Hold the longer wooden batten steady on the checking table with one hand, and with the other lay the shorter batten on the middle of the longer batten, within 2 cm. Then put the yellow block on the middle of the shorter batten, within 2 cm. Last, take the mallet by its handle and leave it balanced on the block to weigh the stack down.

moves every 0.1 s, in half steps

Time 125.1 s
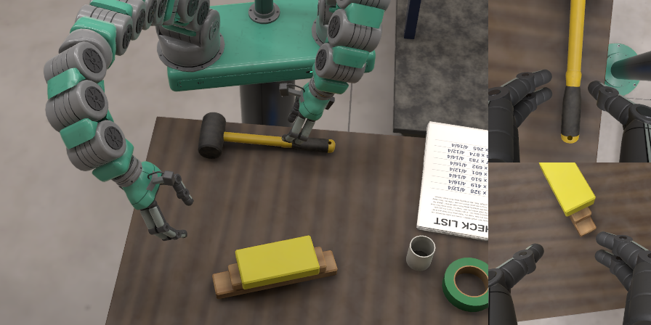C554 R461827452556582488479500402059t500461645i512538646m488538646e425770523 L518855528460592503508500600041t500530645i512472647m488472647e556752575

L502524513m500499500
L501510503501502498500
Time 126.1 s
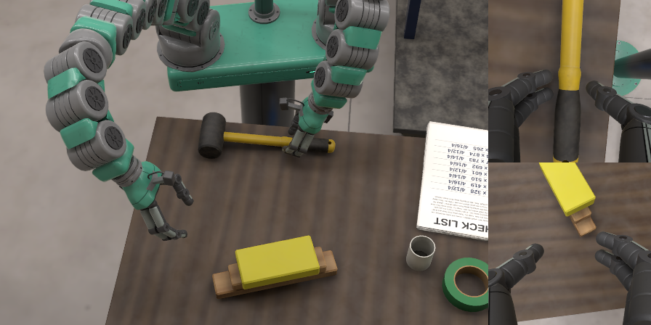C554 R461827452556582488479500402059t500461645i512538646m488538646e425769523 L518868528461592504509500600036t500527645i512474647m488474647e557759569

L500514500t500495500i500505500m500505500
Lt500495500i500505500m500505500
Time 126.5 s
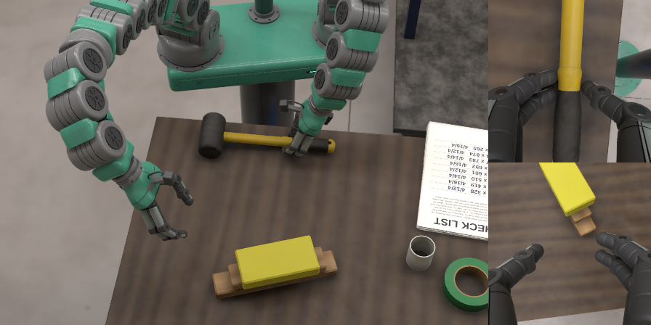C554 R461827452556582488479500402059t500461645i512538646m488538646e425770523 L518869528461592504509500600025t500521645i512479647m488479647e557760568

Lt500495500i500505500m500505500
Lt500500501i500501500m500505500
Lt500498499i500502499m500501499
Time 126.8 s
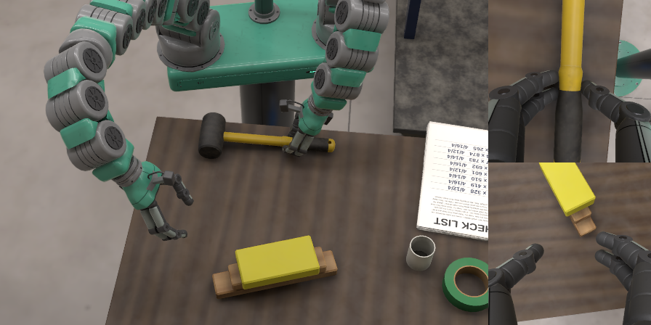C554 R461827452556582488479500402059t500461645i512538646m488538646e425770523 L518869528461592504509500600023t500521646i512480647m488481647e557760568

Lt500493497i500505498m500504498
Lt500489495i500508497m500506497
Lt500489496i500509497m500507498
Lm500507498
hold
L500498500
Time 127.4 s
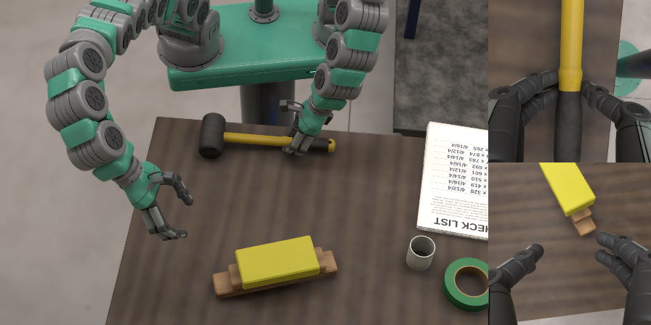C554 R461827452556582488479500402059t500461645i512538646m488538646e425770523 L518869528461592504509500600020t500519645i512481646m488481646e557760568

L500490500500500504500m500507498
L500480500500500509500
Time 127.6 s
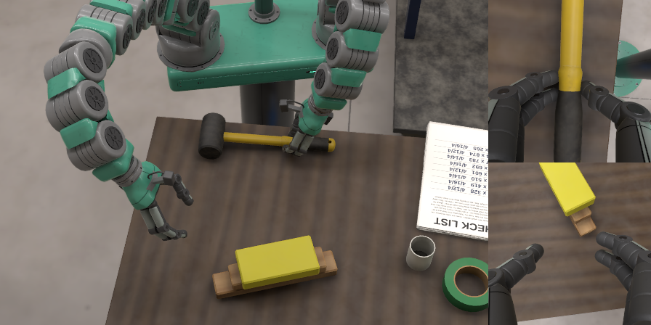C554 R461827452556582488479500402059t500461645i512538646m488538646e425770523 L518869528461592504509500600020t500519645i512481646m488481646e558759569

L497466501502500514500
L493454501502498519500
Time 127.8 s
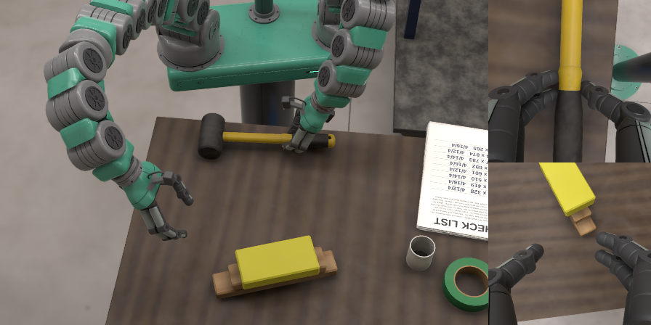C554 R461827452556582488479500402059t500461645i512538646m488538646e425770523 L518866528457590504509500600020t500519645i512481647m488482646e561759569

L487442500501498523500
L484438501502500526500
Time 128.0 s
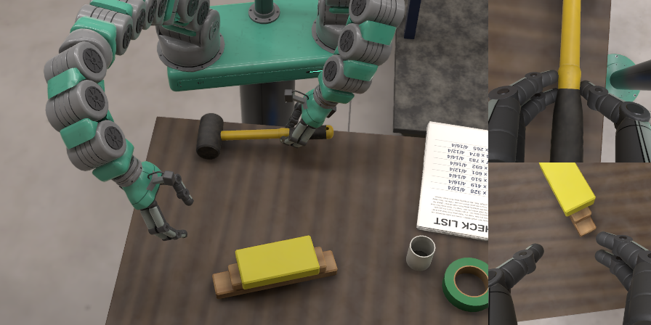C554 R461827452556582488479500402059t500461645i512538646m488538646e425770523 L516859529449586504508500600019t500518645i512480647m488484646e566757571

L478440502502500526500i500511496m500504499
L478448504503500524500
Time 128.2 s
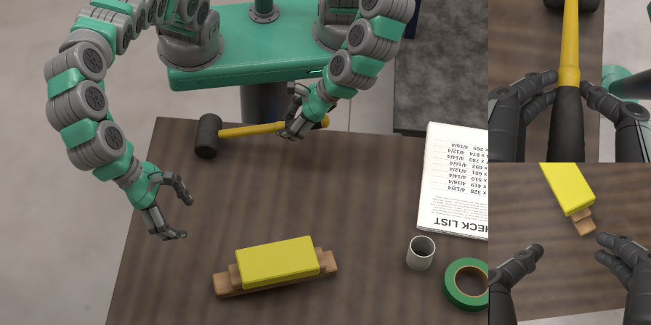C554 R461827452556582488479500402059t500461645i512538646m488538646e425770523 L514853529441581505508500600017t500517644i512480647m488485645e571757572

L480460503502500519500i500513495
L486472502502500514500
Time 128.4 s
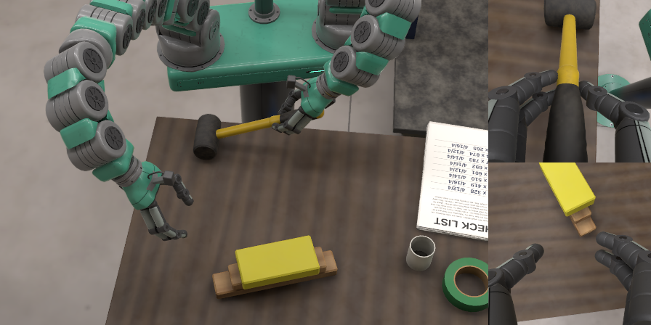C554 R461827452556582488479500402059t500461645i512538646m488538646e425770523 L512848529436577505508500600016t500516644i512479647m488487645e574757573

L490484502t500493498i500514496m500503499
hold
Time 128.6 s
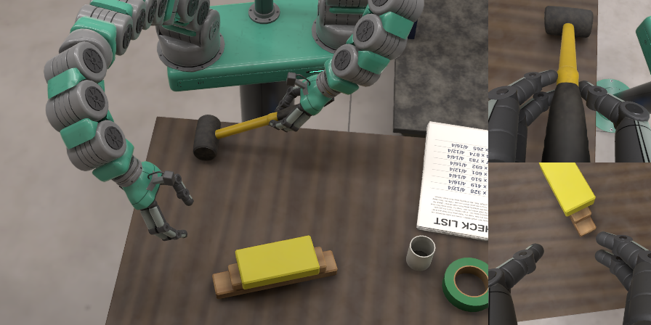C554 R461827452556582488479500402059t500461645i512538646m488538646e425770523 L510846529434575505508500600016t500516644i512479647m488487645e575757573

hold
hold
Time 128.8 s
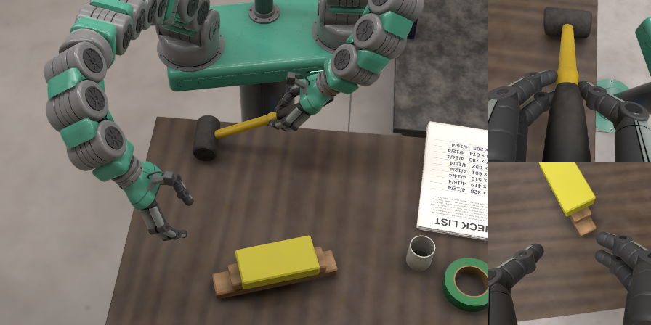C554 R461827452556582488479500402059t500461645i512538646m488538646e425770523 L510846529434575505508500600015t500516644i512479648m488488644e575757573

L502490496t500486494i500521492m500507497
L503476490t500477489i500528488m500514494
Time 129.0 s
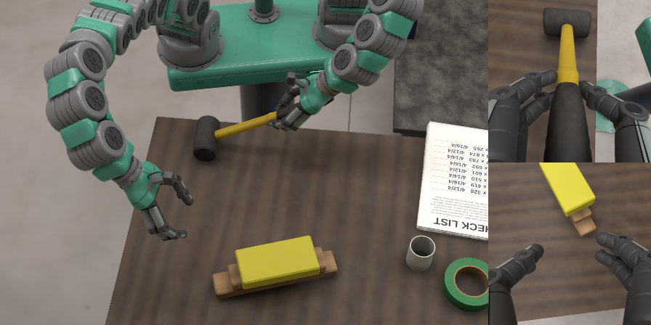C554 R461827452556582488479500402059t500461645i512538646m488538646e425770523 L510845529434575506508500600015t500516644i512479648m488489644e575757573

L508462475t500476488i500528487
L515452454499500502500t500476488i500529487
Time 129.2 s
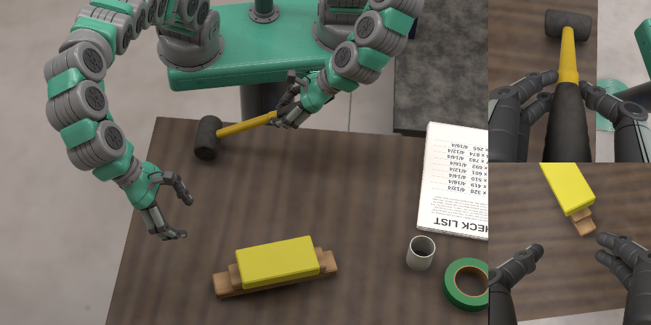C554 R461827452556582488479500402059t500461645i512538646m488538646e425770523 L511842527434575506508499600012t500515644i512480647m488492643e574755573

L521450430499496506500t500475488m500510496
L527452417502490510500t500476488
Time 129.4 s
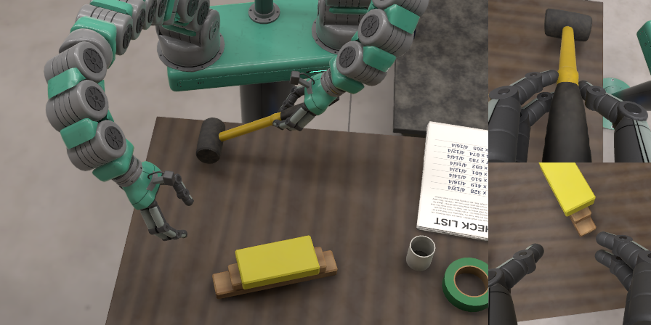C554 R461827452556582488479500402059t500461645i512538646m488538646e425769523 L513837520434575505508500600012t500515644i512480647m488492643e574754570

L531456406501488512500
L532460404498486512500
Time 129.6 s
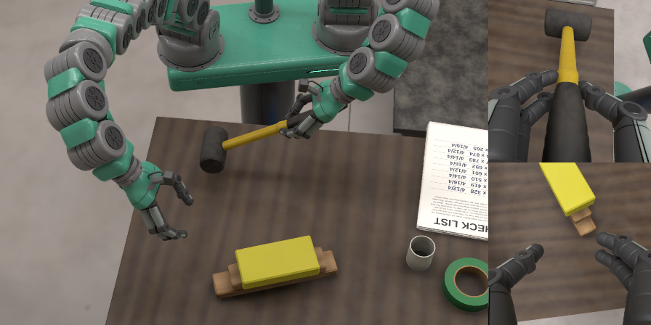C554 R461827452556582488479500402059t500461645i512538646m488538646e425769523 L516833513433574503504499600011t500515644i512480647m488492643e576755565

L531470401498486512500
L531470401500486513500
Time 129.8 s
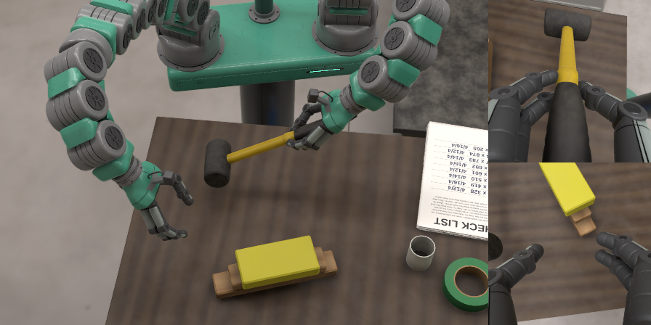C554 R461827452556582488479500402059t500461645i512538646m488538646e425769523 L520829500430572499499500600011t500515644i512480647m488493643e578757559

L532472399499486515500
L532476399497486514500
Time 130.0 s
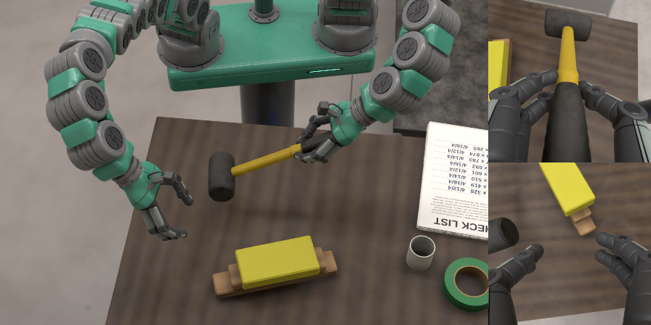C554 R461827452556582488479500402059t500461645i512538646m488538646e425769523 L523826489428569496494499600011t500515644i512480647m488493643e580760552

L531478401498486512500
L533480398498486512500
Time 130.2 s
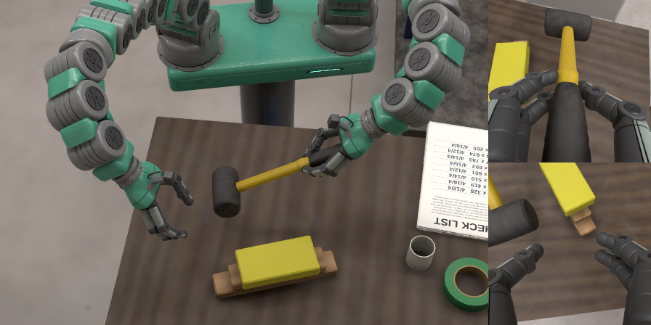C554 R461827452556582488479500402059t500461645i512538646m488538646e425769523 L526823479426567493490499599011t500515644i512480647m488493643e581764546

L533482398495486513500
L532486399495486513500i500530486m500509496
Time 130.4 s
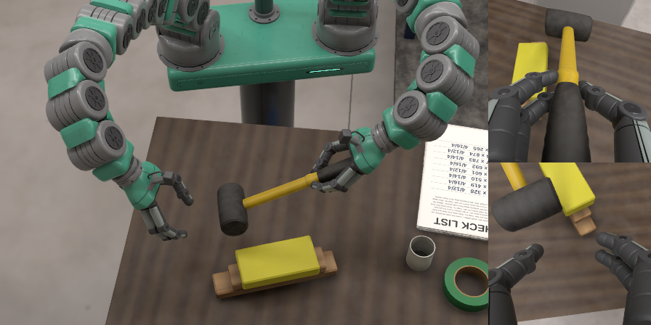C554 R461827452556582488479500402059t500461645i512538646m488538646e425769523 L529822471425566490486499599011t500515644i512480647m488493643e582770538

L527490408496488512500
L525494421497492510500
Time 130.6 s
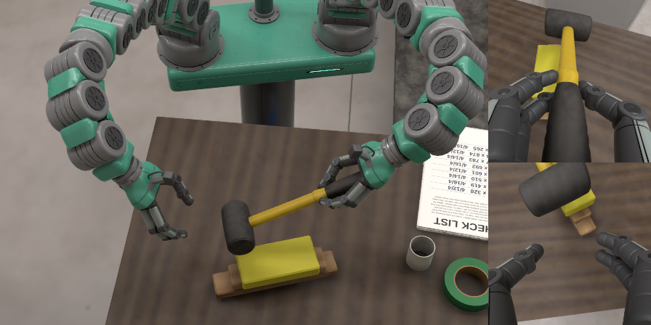C554 R461827452556582488479500402059t500461645i512538646m488538646e425769523 L532820460424563486482500598011t500515644i512480647m488493643e582777531

L517500441e510558451
L510506463e514538469
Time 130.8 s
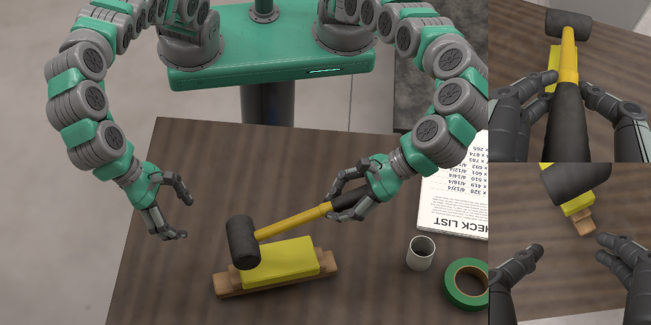C554 R461827452556582488479500402059t500461645i512538646m488538646e425769523 L535821452424562484480500598011t500515644i512480647m488493643e582783525

L507504481
R500500500
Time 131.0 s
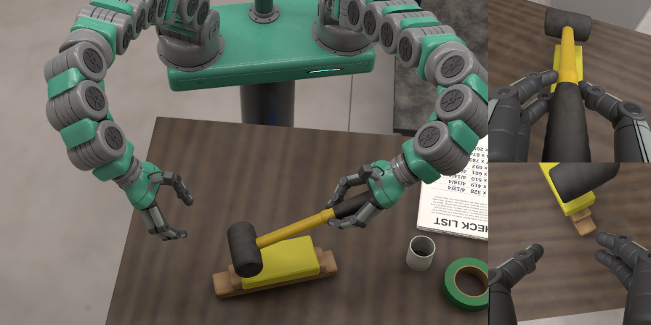C554 R461827452556582488479500402059t500461645i512538646m488538646e425769523 L536821449423562484480500598011t500515644i512480647m488493643e583786522

L500498500499498506500
hold
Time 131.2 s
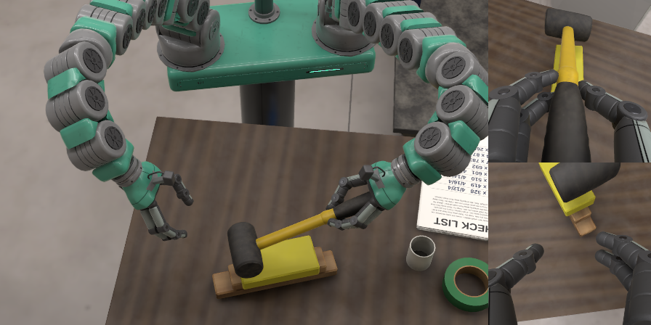C554 R461827452556582488479500402059t500461645i512538646m488538646e425770523 L536821449423562484479500598011t500515644i512480647m488493643e584786523

hold
L499512502504500505500t500478489i500529486m500508497
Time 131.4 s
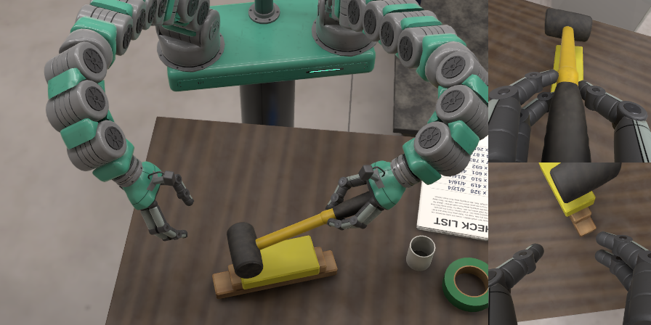C554 R461827452556582488479500402059t500461645i512538646m488538646e425770523 L535821449423562483479500598011t500515644i512480647m488493643e583786523

L496530503511498506500t500480490i500528487m500506497e513508493
L496546503514498507500t500481491i500527488m500505498e514516489
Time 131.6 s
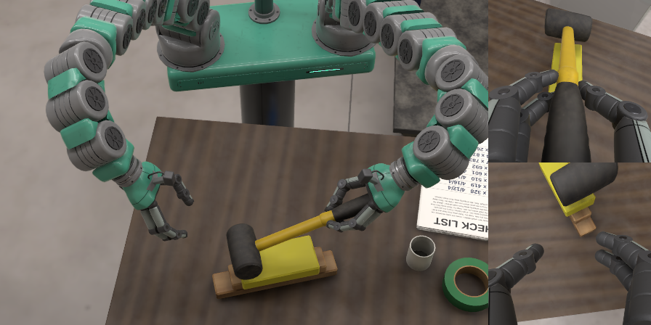C554 R461827452556582488479500402059t500461645i512538646m488538646e425770523 L535825449423562486478495598011t500515644i512480647m488492643e584787522

L499550502514498507500t500482492i500526488
L500540500m500504498
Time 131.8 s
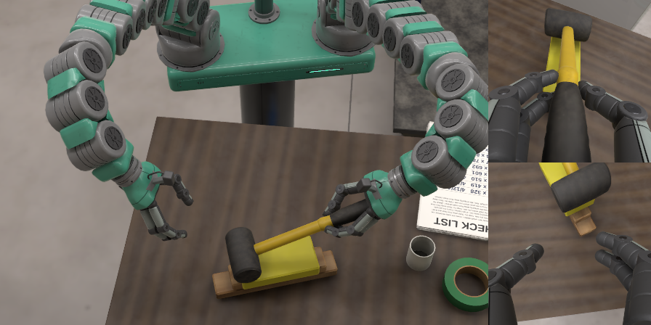C554 R461827452556582488479500402059t500461645i512538646m488538646e425770523 L534830450422562489478490597012t500515644i512480647m488492644e585789520

L503530499t500483493
R500500500 L506526501i500525489m500504499
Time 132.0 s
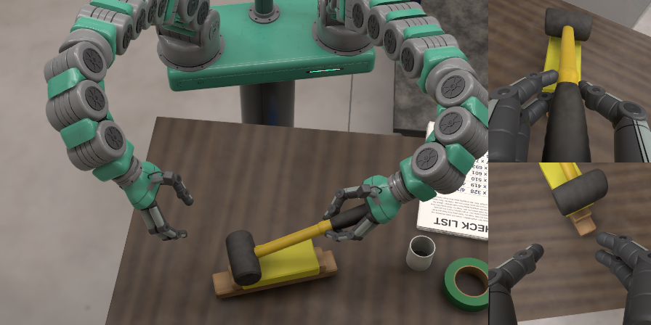C554 R461827452556582488479500402059t500461645i512538646m488538646e425770523 L535833450422561489478489597012t500515645i512480647m488492643e585790520

L510534503500502504500m500503499
L514542503
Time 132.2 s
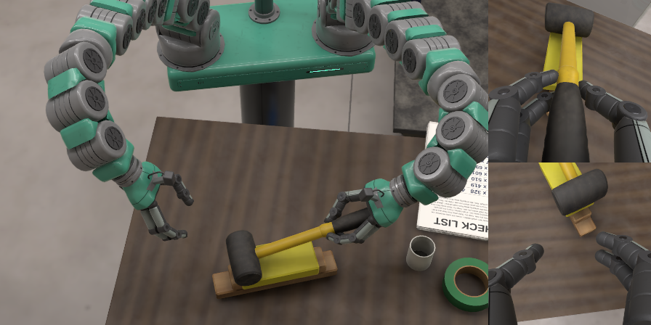C554 R461827452556582488479500402059t500461645i512538646m488538646e425770523 L536836450421560489478488597012t500515645i512480647m488492644e586791520

R500500500 L514548503500504500500
L512552504500504500500
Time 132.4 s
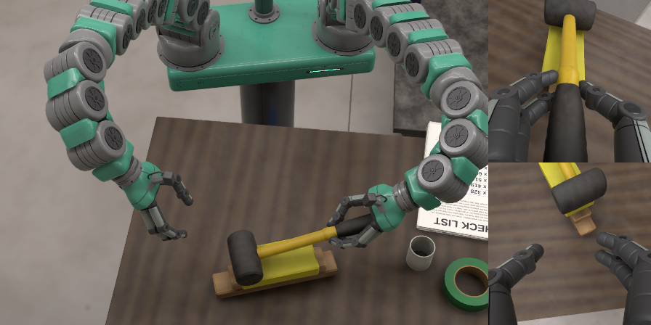C554 R461827452556582488479500402059t500461645i512538646m488538646e425770523 L538841450420560490479488597012t500515645i512480647m488491644e587794520

L510552503500504500500
L506550501498504499500t500484493i500523490m500505497
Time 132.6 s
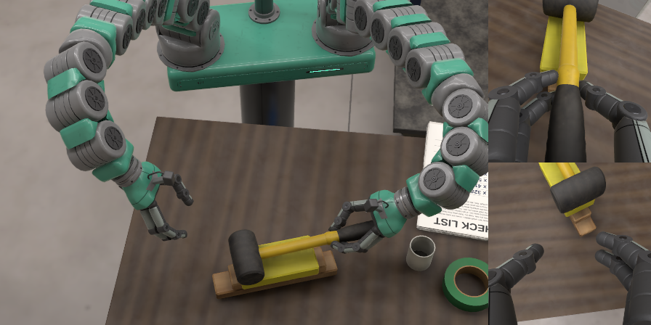C554 R461827452556582488479500402059t500461645i512538646m488538646e425770523 L539846451420559491480488597013t500516645i512480646m488491645e588796519

L504542502499504497500
L502530501i500522492m500507496
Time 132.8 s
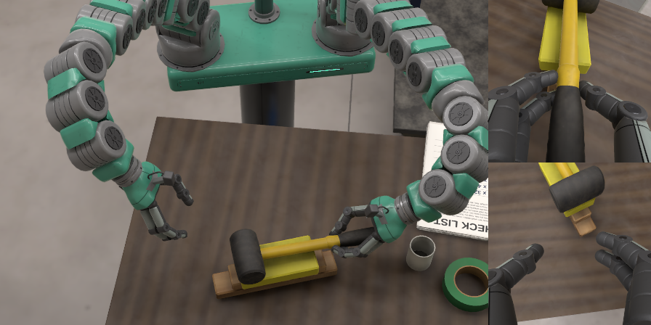C554 R461827452556582488479500402059t500461645i512538646m488538646e425770523 L539850451420559491481489598013t500516645i512480646m488490645e589799518

L501522498t500487495i500517495m500505497
L501514498t500496499i500506499m500502499
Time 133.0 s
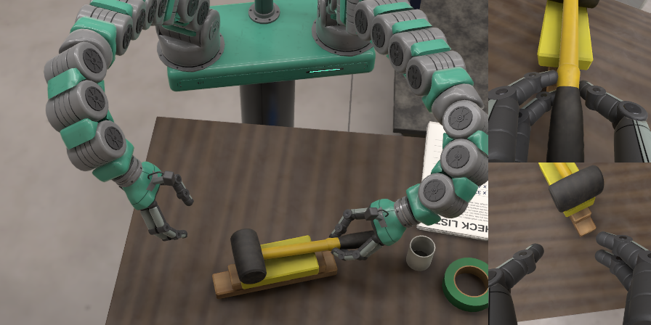C554 R461827452556582488479500402059t500461645i512538646m488538646e425770523 L539854451420559492482488598013t500516645i512480645m488490646e589800518

L500506500499502497500t500501500i500500501m500500499
Lt500501500i500499501m500499500
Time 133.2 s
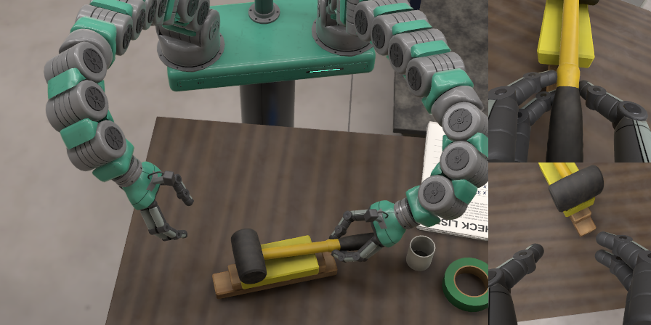C554 R461827452556582488479500402059t500461645i512538646m488538646e425770523 L539854451420559492482488598015t500516645i512479646m488489646e589801517

Lt500502500i500499500m500498499
Lt500502500i500499500m500498500
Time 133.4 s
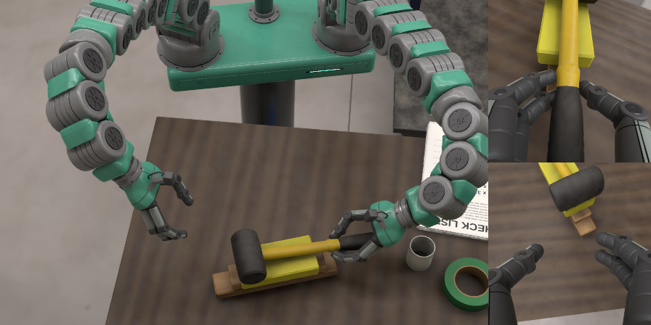C554 R461827452556582488479500402059t500461645i512538646m488538646e425770523 L539854451420559492482489598018t500518645i512478646m488488646e589801517

Lt500506500i500495500m500492500
Lt500511500i500489500m500483500
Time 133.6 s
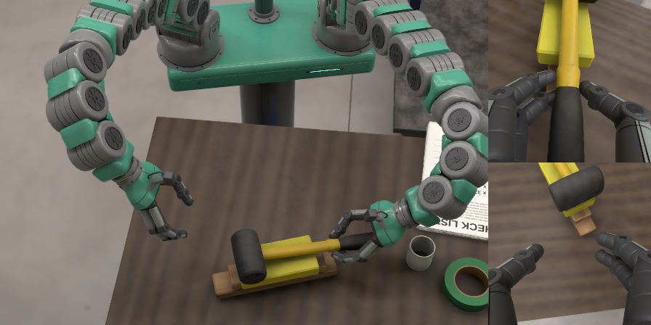C554 R461827452556582488479500402059t500461645i512538646m488538646e425770523 L539854451420560492483489598019t500519645i512477646m488487646e589800517

Lt500509500m500481500
Lt500506500i500495500m500487500
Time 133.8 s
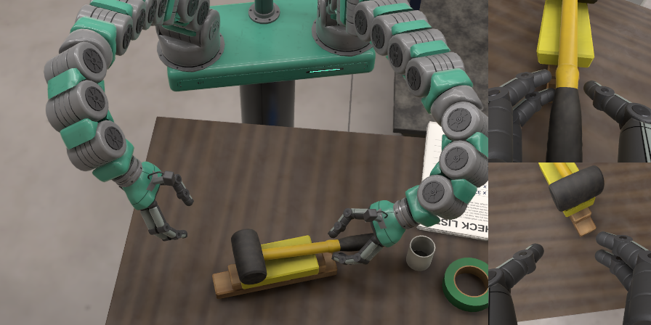C554 R461827452556582488479500402059t500461645i512538646m488538646e425770523 L539854451420560492483489598037t500527645i512470646m488475646e589800517

Li500501500m500497500
Li500504500
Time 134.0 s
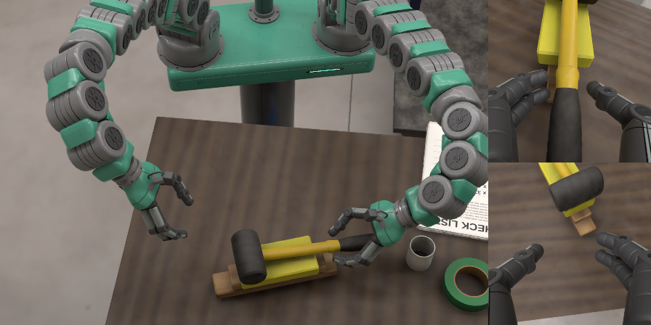C554 R461827452556582488479500402059t500461645i512538646m488538646e425770523 L539854451420560492483489598043t500529645i512468646m488469646e589800517

hold
hold
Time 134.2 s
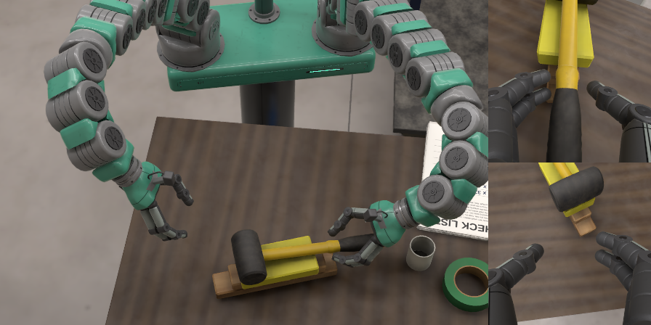C554 R461827452556582488479500402059t500461645i512538646m488538646e425770523 L539854451420560492483489598041t500529645i512470646m488471646e589800517

hold
hold
L500482500t500504500i500496500m500497500
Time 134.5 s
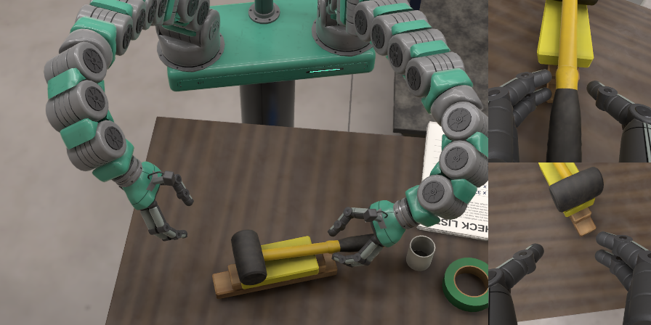C554 R461827452556582488479500402059t500461645i512538646m488538646e425770523 L539854451420560492483489598040t500529645i512472646m488471646e589800517

L500460500501500498500i500497500
L499432502501496494500t500509500i500492500m500492500
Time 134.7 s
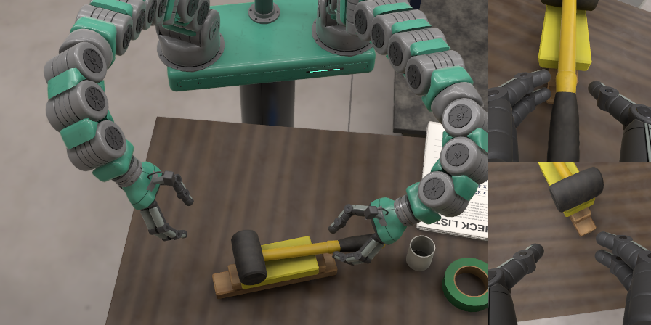C554 R461827452556582488479500402059t500461645i512538646m488538646e425770523 L539850451421560492482489598045t500531645i512470646m488470646e589799518

L500416509499492488500t500512500i500488500m500488500
L501418525500488482500t500511500i500489500
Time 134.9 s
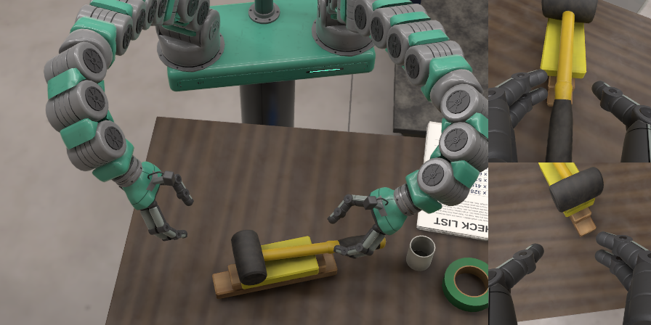C554 R461827452556582488479500402059t500461645i512538646m488538646e425770523 L539842451423563490479490597055t500537645i512465647m488465646e587792520

L502430539501486480500
L503444551502484479500
